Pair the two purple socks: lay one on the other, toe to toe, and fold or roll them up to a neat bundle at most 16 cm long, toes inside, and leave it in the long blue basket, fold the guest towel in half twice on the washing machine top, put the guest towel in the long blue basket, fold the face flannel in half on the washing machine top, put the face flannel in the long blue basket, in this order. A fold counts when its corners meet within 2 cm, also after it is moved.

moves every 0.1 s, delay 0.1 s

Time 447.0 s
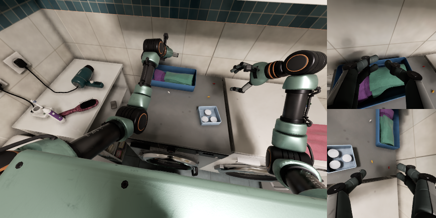C557 R587597355468579553512448584069t500456646i512543646m488543647e604602263 L513602413537559571591492459013t500516645i512485647m488485647e473595299 E509557

R499503499e499504502 L499503499e500502502
R499510499e499511502 L499510499e500510502
R499518499e498519502 L499518499e499517502
R499524500e498522500 L499524499e499521501
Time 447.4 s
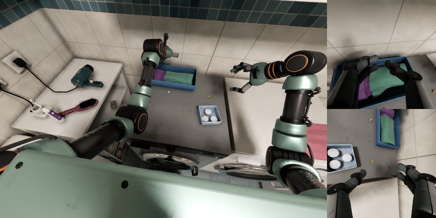C557 R587597355468579553512448584069t500456646i512543646m488543647e604602263 L513603413537560571591492459013t500516645i512485647m488485647e473595299 E509557

R499525500e498523499 L499525499e499521500
R499522499e499522500 L499522499e499520501
R499519498e499521501 L499520499e499519502
R499518498e499520502 L499518499e500519502
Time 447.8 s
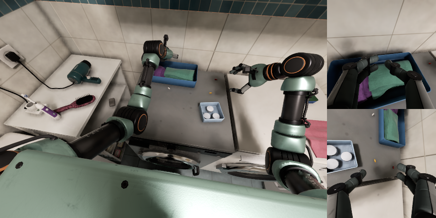C557 R587599356468579553512448584069t500456646i512543646m488543647e604603262 L513604413537560571591492459013t500516645i512485647m488485647e472595299 E509557

R499519499e499520502 L499519499e500519502
R499519500e499520502 L499519499e500519502
R499517499e499519503 L499517499e500518502
R499511499e500517505 L499512499e500517503
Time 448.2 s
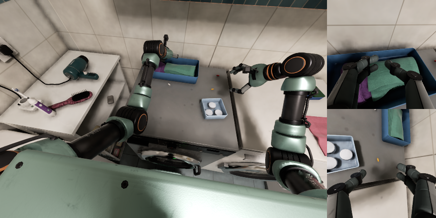C557 R587599356468579553512448584069t500456646i512543646m488543647e604603262 L513604413537560571591492459013t500516645i512485647m488485647e472595299 E509557

R499504499
hold
hold
hold
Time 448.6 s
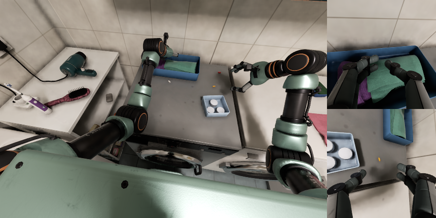C557 R587597356468578553512448584069t500456646i512543646m488543647e604602263 L513602413537560571591492459013t500516645i512485647m488485647e473594299 E509557

hold
L500505509
L502511518
L502514521
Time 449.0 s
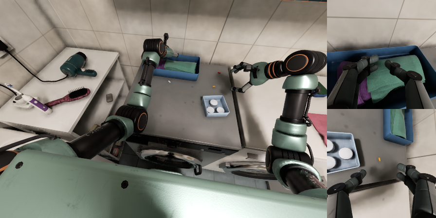C557 R587597356468579553512448584069t500456646i512543646m488543647e604602264 L514603415537560571591492459013t500516645i512485647m488485647e472594300 E509557

L501515520
L500515515
L500514509
L500508503
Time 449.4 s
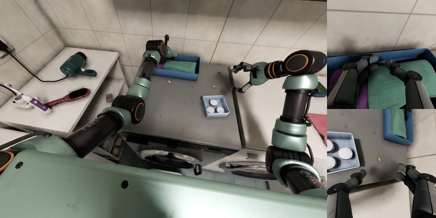C557 R587597355468579553512448584069t500456646i512543646m488543647e604602263 L515610423537560571591492459013t500516645i512485647m488485647e470587306 E509557

L499502500
hold
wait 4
L498500499
hold
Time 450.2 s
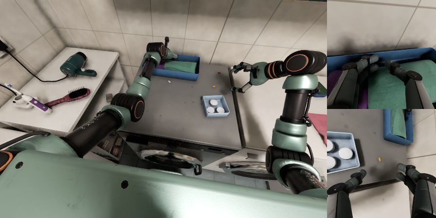C557 R587597355468579553512448584069t500456646i512543646m488543647e604602263 L515612425537560571591492459013t500516645i512485647m488485647e470586307 E509557

hold
hold
L500502499
L501507499
L501509499
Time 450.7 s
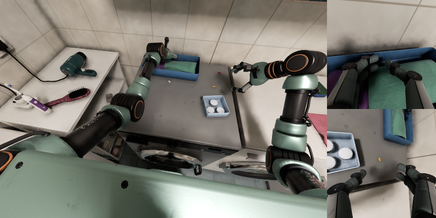C557 R587597356468579553512448584069t500456646i512543646m488543647e604602263 L515613425537560571591492459013t500516645i512485647m488485647e470586307 E509557

L500508499
L500504495
L499500491
L499498488
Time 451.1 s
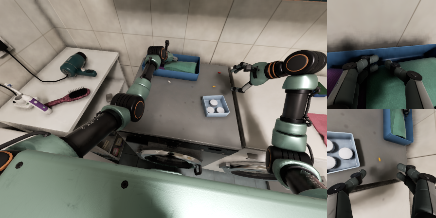C557 R587597355468579553512448584069t500456646i512543646m488543647e604602263 L515617425537560571591492459013t500516645i512485647m488485647e470586306 E509557

L499498488
L499499488
L499499489
L499498493
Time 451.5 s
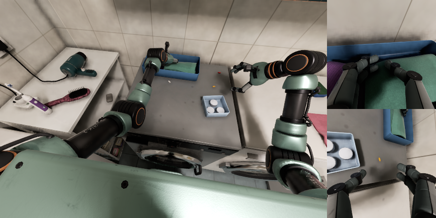C557 R587597355468579553512448584069t500456646i512543646m488543647e604602263 L515617420537560571591492459013t500516645i512485647m488485647e471592302 E509557

hold
hold
hold
hold
L499493499
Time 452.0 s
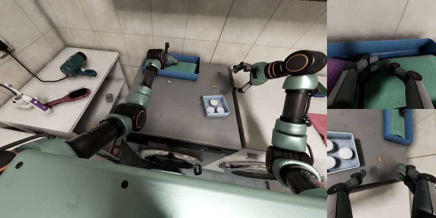C557 R587597356468579553512448584069t500456646i512543646m488543647e604602263 L515617418537560571591492459013t500516645i512485647m488485647e471593301 E509557

L499486499
L499482499
L499484499
L499490499
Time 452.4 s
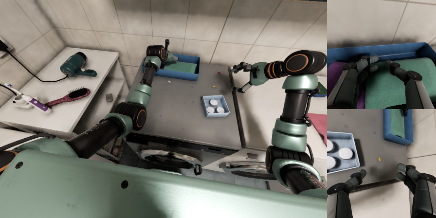C557 R587597356468579553512448584069t500456646i512543646m488543647e604602263 L515612419537560571591492459013t500516645i512485647m488485647e471592302 E509557

hold
hold
R499498499
R499494499e499496502 L499495499e500494502
R499487499e499488501 L499487499e500487502
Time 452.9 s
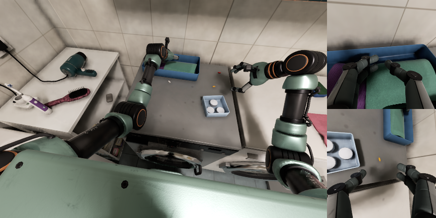C557 R587597356468579553512448584069t500456646i512543646m488543647e604602263 L515610419537560571591492459013t500516645i512485647m488485647e472592302 E509557

R499480499e499481501 L499479499e500479502
R499474498e499477503 L498473498e500475502
R499472498e499476504 L498472498e500475503
R499473499e499476504 L499474499e500475503
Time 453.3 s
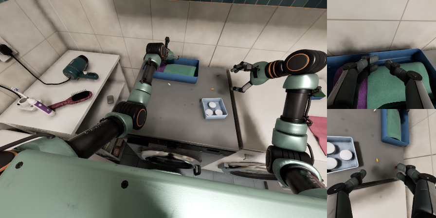C557 R587596355468579553512448584069t500456646i512543646m488543647e604602264 L515609419537560571591492459013t500516645i512485647m488485647e472592302 E509557

R499476500e499477503 L499476499e500475502
R499479499e498479501 L499479499e500477502
R499478499e499479501 L499478499e500477502
R499478499e499479501 L499478499e500477502
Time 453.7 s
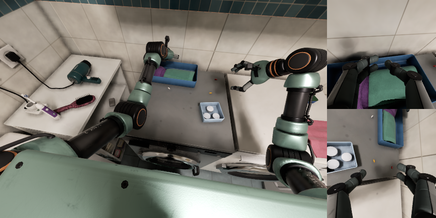C557 R587596355468579553512448585069t500456646i512543646m488543647e604601264 L515608419537560571591492459013t500516645i512485647m488485647e472591302 E509557

R499481499e498480500 L499482498e499478501
R499488499e498485498 L499489499e499483501
hold
hold
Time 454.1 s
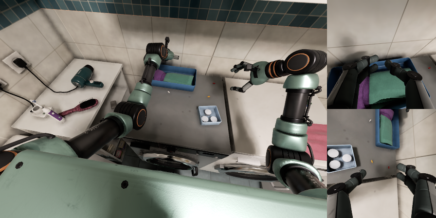C557 R587597356468579553512448584069t500456646i512543646m488543647e604602263 L515610419537560571591492459013t500516645i512485647m488485647e472592302 E509557

hold
R499498499
hold
L497498495500503502500t500509500i500491500m500491500
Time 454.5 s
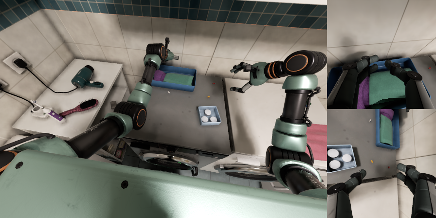C557 R587597355468579553512448584069t500456646i512543646m488543647e604602263 L515610419537560571591492459013t500516645i512485647m488485647e471592302 E509557

L494500491501510506500t500517500i500483500m500483500
L492501489502515509500t500519500i500481500m500481500
L492501488503516510500
L493501488503516509500
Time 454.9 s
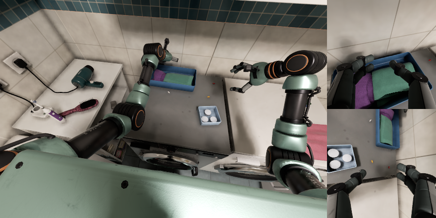C557 R587597355468579553512448584069t500456646i512543646m488543647e604602263 L513611416541562567585500448040t500530645i512472647m488472647e469593302 E509557

L492501487503516509500
L492501487502516510500
L492501488502516510500
L492500489503516510500
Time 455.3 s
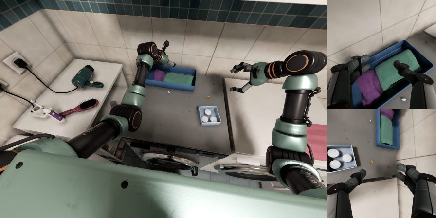C557 R587597355468579553512448584069t500456646i512543646m488543647e604602263 L511612411547566559570513430054t500536645i512465647m488465647e466595301 E509557

L493501488503516509500
L493501487502516509500
L492501488502516510500
L493500488502516510500
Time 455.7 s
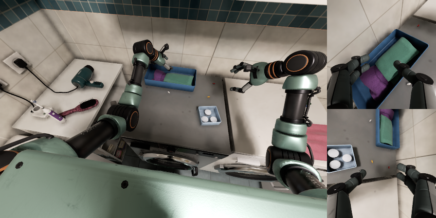C557 R587597355468579553512448584069t500456646i512543646m488543647e604602263 L508613406550571550549525416054t500536645i512465647m488465647e463596302 E509557

L493501488502516510500
L493501488503516510500
L493501488503516509500
L493502487502516509500
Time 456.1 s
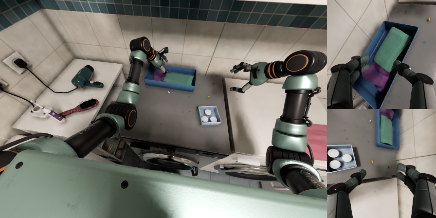C557 R587597355468579553512448584069t500456646i512543646m488543647e604602263 L505614401550576541523534409054t500536645i512465647m488465647e462595303 E509557

L492501487502516510500
L493501488502515510500
L493501488502515510500
L495500490502513507500
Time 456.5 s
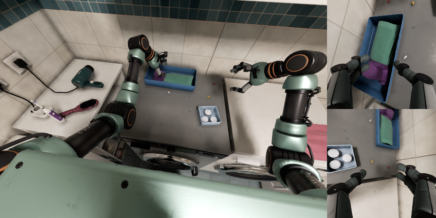C557 R587597355468579553512448584069t500456646i512543646m488543647e604602263 L502615396547582532496538408054t500536645i512465647m488465647e461595303 E509557

hold
L499499498500501501500
hold
hold
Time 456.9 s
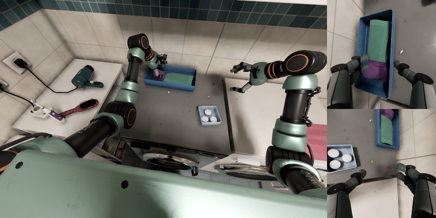C557 R587597355468579553512448584069t500456646i512543646m488543647e604602263 L501616393545585528483539409054t500536645i512465647m488465647e461595303 E509557

R487506515498500500500t500505500i500495500m500495500 L500499504
R474513531496501501500 L501499509499500500500
R465516540495501501500t500505500i500495500m500495500 L500500512
R466516539495501500500t500505500i500495500m500495500 L499500512498500500500
